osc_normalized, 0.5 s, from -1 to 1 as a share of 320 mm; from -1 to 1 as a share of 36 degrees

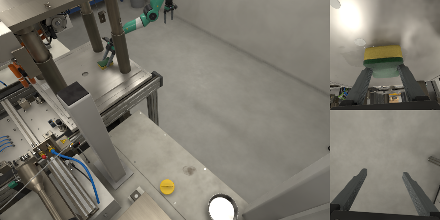R 370 -143 885, 0 0 -100, 0 100 0, 80. L 164 688 981, 3 65 -76, -100 5 0, 52. Base. Camera -932 1161 1946, 42 -41 -81, -69 -72 0

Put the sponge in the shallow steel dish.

[0.000, 0.000, 0.000, 0.000, 0.000, 0.000, -1.00, 0.022, -0.241, 0.135, 0.280, -0.032, -0.080, -0.25, 0.000, 0.000, 0.000]
